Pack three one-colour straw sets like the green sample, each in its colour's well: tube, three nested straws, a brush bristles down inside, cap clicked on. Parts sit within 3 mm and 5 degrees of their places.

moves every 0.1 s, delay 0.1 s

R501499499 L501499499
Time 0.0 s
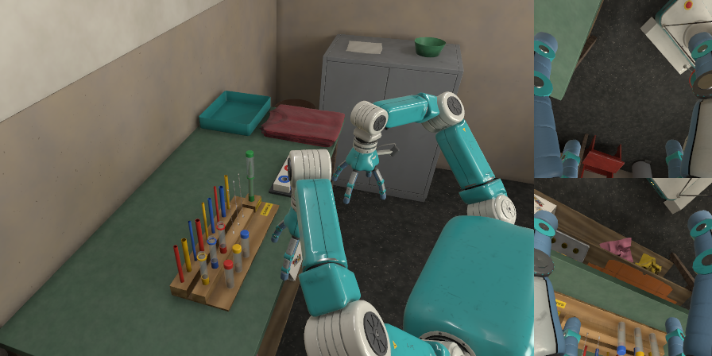C536 R562670465500600499442499419126t500427623i572500623m500572623r428500623e622632501 L517656389500600501558500582126t500573623i573500623m500427623r427500623e526630323

R501497499 L501497499
R501494499e497502504 L501494499e496500501
R501489499e494502506 L502489499e493499502
R501486499e494498505 L501486499e493495501
R501482499e495494503 L501483499e495490501
R501478499e496490502 L502479499e496487502
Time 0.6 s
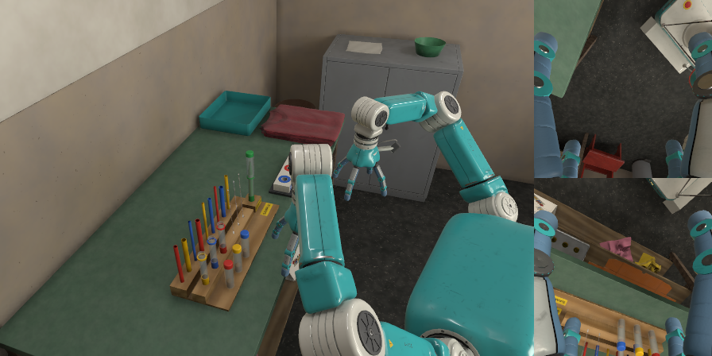C536 R562666465500600499442500419126t500427623i572500623m500572623r428500623e620632502 L517652389500600500558500582126t500573623i573500623m500427623r427500623e524629323

R501476499e496488501 L502475500500500501500e496485503
R501473499500500501500e496486500 L501472500e497483504
R501474499e497485499 L501474500e498482503
R501476499e498485499 L501476499e499482502
R501477499e498484498 L500478499e499482501
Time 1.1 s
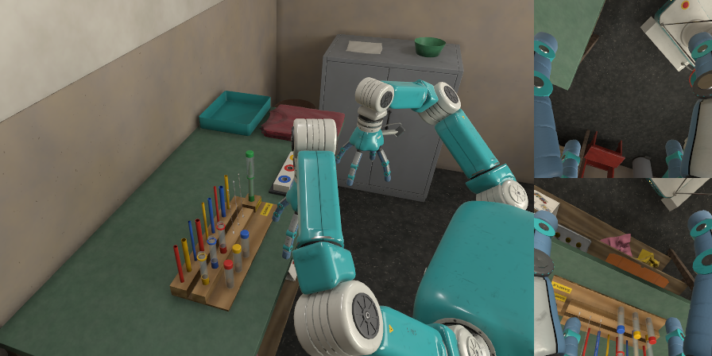C536 R562653465499600499442499419126t500427623i572500623m500572623r428500623e618625502 L518639389499600501558500582126t500573623i573500623m500427623r427500623e522620325

R501478500e498484498 L500478499e499482501
R501478500e498484498 L501478500e499482501
R500479499e498484498 L501479500e499482501
R500478499e498483498 L501478500e500482501
R501479500e499484499 L501479499e500482500
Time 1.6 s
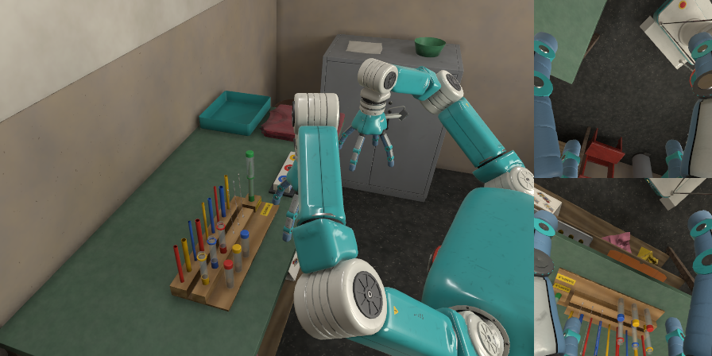C536 R562642465499600499442499419126t500427623i572500623m500572623r428500623e617617501 L517628389499600501558500582126t500573623i573500623m500427623r427500623e522610326

R501479500e499484499 L501479499e500482500
R501480499e499484499 L500480500e500481500
R500478499e498483498 L500478500e501480500
R501478499e498483498 L501478500e501479500
R501478500e498483499 L501477499e502479500
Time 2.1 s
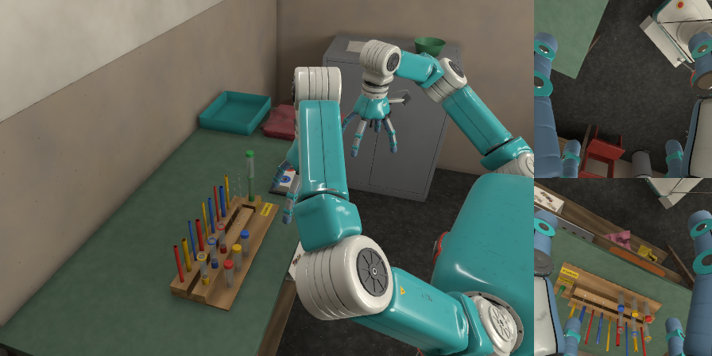C536 R562631465499600499442499419126t500427623i572500623m500572623r428500623e617607501 L517617389499600501558500582126t500573623i573500623m500427623r427500623e522600326

R501478500e499483499 L501478499e501479499
R500477499e498482498 L501478500e501479500
R500479499e498483499 L501479500e501480500
R501479500e498483499 L500478500e501480500
R501478500e498483499 L500478499e501479500
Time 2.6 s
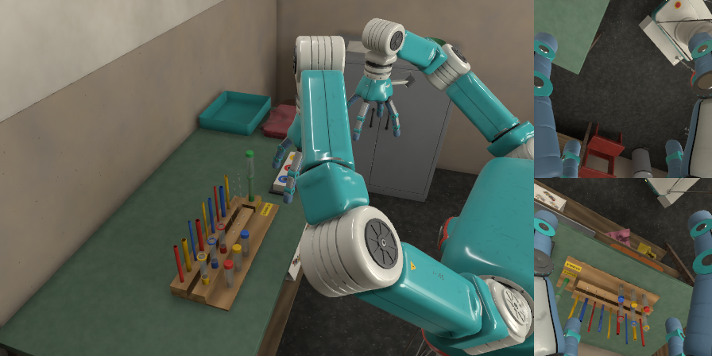C536 R562620465500600499442499419126t500427623i572500623m500572623r428500623e616598500 L517605389499600500558500582126t500573623i573500623m500427623r427500623e523588326

R501478499e498483499 L501478499e501479499
R501478499e498483499 L501479499e501479500
R501479499e498483499 L501479500e501480500
R500480500e498484499 L500480500500500499500e500481500
R500480500e498483499 L500479500e500481500
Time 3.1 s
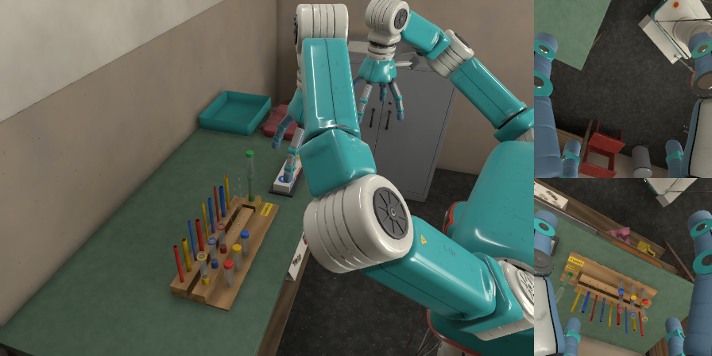C536 R562609465500600499442499419126t500427623i572500623m500572623r428500623e615589500 L517594389499600500558500582126t500573623i573500623m500427623r427500623e524577326

R501478500e499481499 L501478500e501480500
R501479499500500499500e500481499 L501479499e501480500
R501480499e500481499 L501480499e500481499
R501481499e500481500 L500481499e500481499
R501483500e501482502 L501483500e500481498
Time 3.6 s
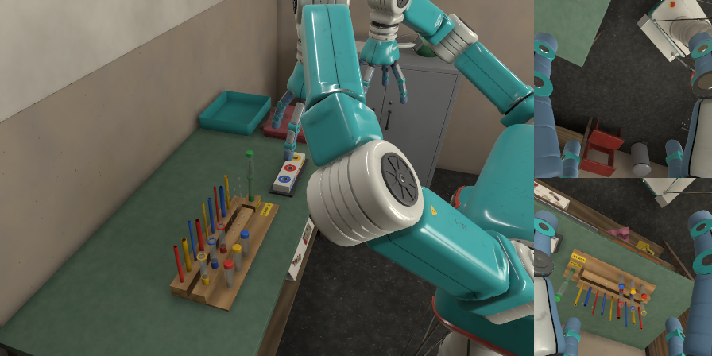C536 R562598465500600499442500419126t500427623i572500623m500572623r428500623e615579499 L517584389500600500558500582126t500573623i573500623m500427623r427500623e524567326

R501486500e501485502 L501486500e499484498
R501490500e501490501 L501490499e499490499
Le500496500
hold
L501497500
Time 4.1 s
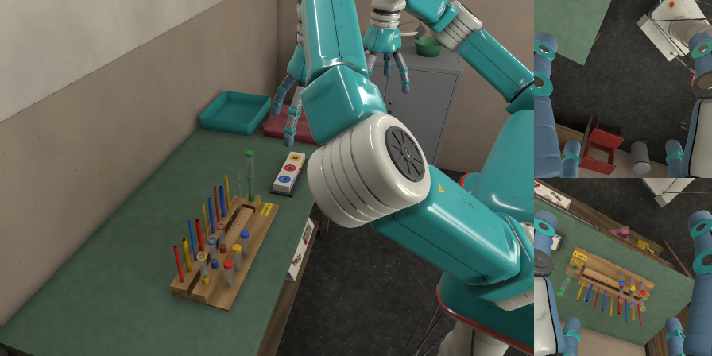C536 R562593465500600499442500419126t500427623i572500623m500572623r428500623e615572500 L517579389500600500558500582126t500573623i573500623m500427623r427500623e524560326

R501497499
hold
hold
B500500498
B502500494
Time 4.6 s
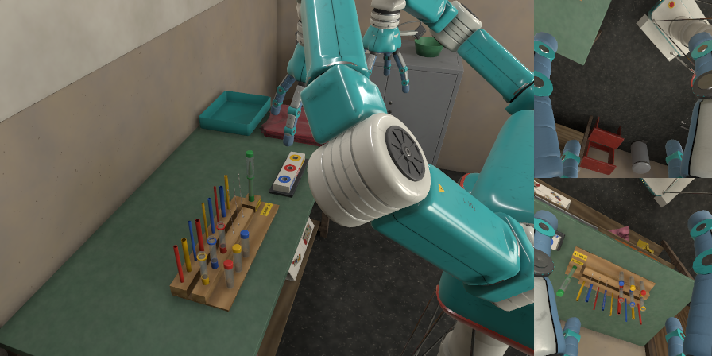C536 R562593465500600499442500419126t500427623i572500623m500572623r428500623e615572500 L517578389500600500558500582126t500573623i573500623m500427623r427500623e524560326

B503500487
B504500479
B506499473
B507498469
R500499501 L500499501 B508497465
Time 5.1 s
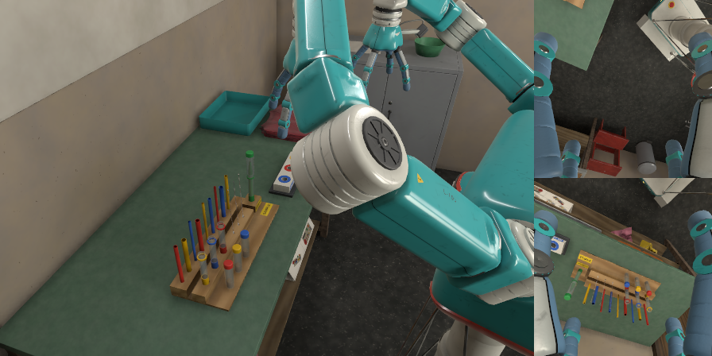C536 R564592469500600499438500422126t500427623i572500623m500572623r428500623e619572501 L515578395500600501562500578126t500573623i573500623m500427623r427500623e519560332

B510496460
B512495456
R501499501 L500499501 B512493454
B513491453
B515489450
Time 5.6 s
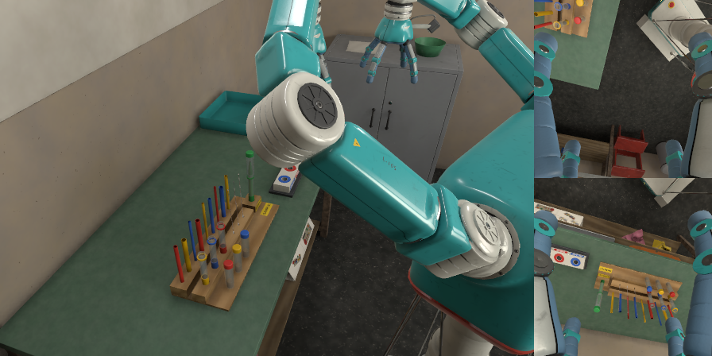C536 R574593482500600499425500434126t500427623i572500623m500572623r428500623e634572503 L513578418500600500575500566126t500573623i573500623m500427623r427500623e505560355

B517487448
L501499502 B518486448
B519484447
B520482446
B521480444
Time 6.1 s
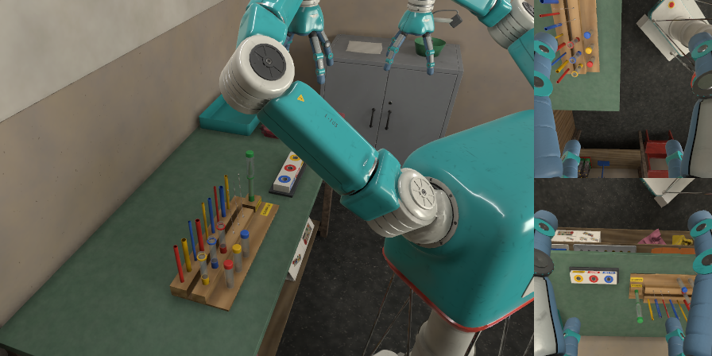C536 R593592498500600499410500456126t500427623i572500623m500572623r428500623e656572503 L517578452500600501590500545126t500573623i573500623m500427623r427500623e493560393

R501499501 B521478440
L501499502 B521476437
B521473437
B521471437
B521468436
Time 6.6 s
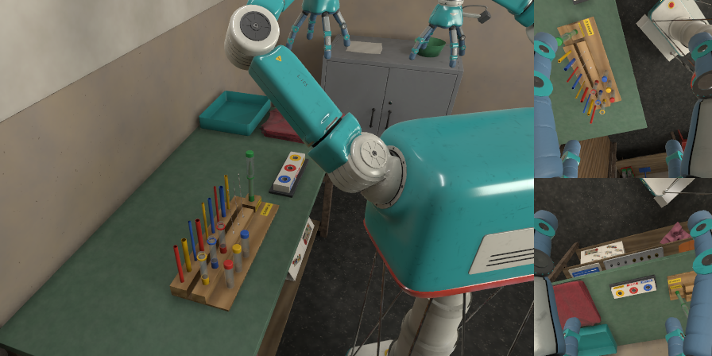C536 R617592511500600499401500484126t500427623i572500623m500572623r428500623e678573498 L531578490500600500599500516126t500573623i573500623m500427623r427500623e491560441

B521466435
B521463436
B520460437
B519458438
B519455439
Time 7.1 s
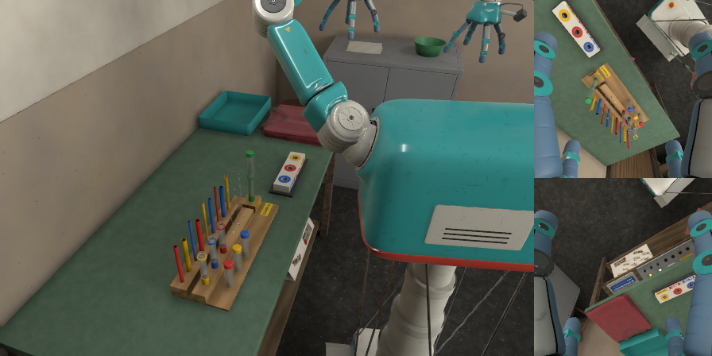C536 R642592518500600499401500512126t500427623i572500623m500572623r428500623e699572486 L553578521500600500599500488126t500573623i573500623m500427623r427500623e503560490

B519453442
R501499500 B518450444
B516448446
B515445451
B515443456
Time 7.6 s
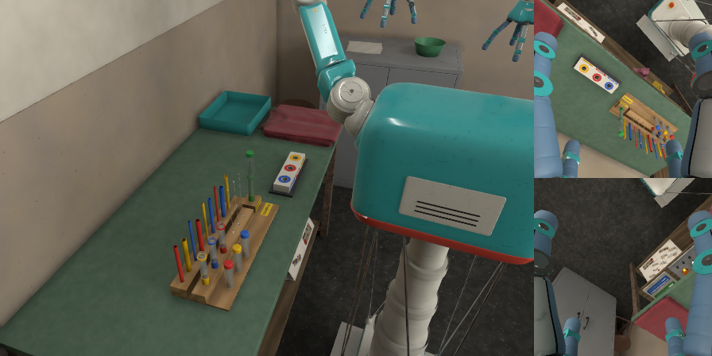C536 R672593517499600499410500543126t500427623i572500623m500572623r428500623e715573470 L589578549500600500590500457126t500573623i573500623m500427623r427500623e528560531

B515440459
L500499499 B516438463
B518437467
B518435472
B518434476
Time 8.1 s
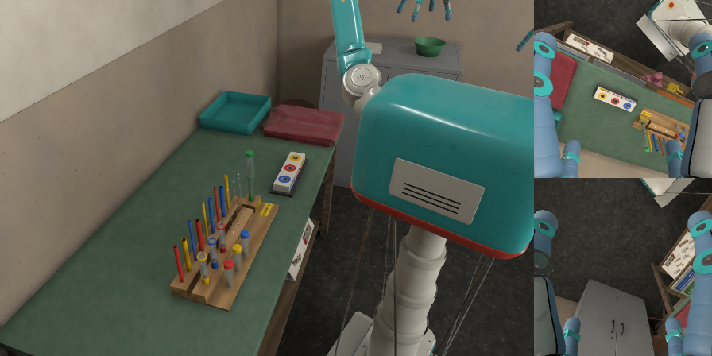C536 R689592510499600500421500561126t500427623i572500623m500572623r428500623e722573454 L615578558501600500580500439126t500573623i573500623m500427623r427500623e554560556

B517433482
B515431488
B512430494
R498498499 B510429500
L497498498 B509428506
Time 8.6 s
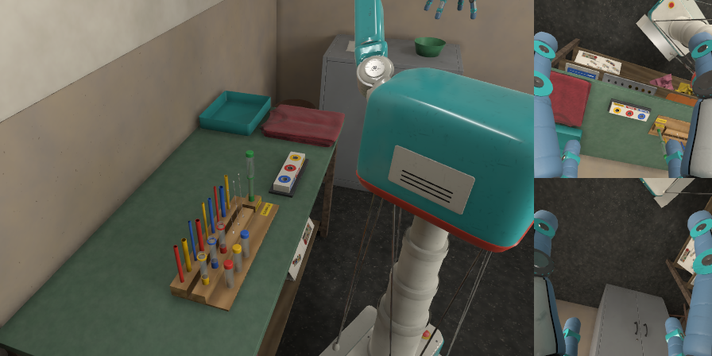C536 R704593505499600500432500573126t500427623i572500623m500572623r428500623e727573445 L638578564500600500569500427126t500573623i573500623m500427623r427500623e574560569

B507428511
hold
B504427520
B503429505
B505431498
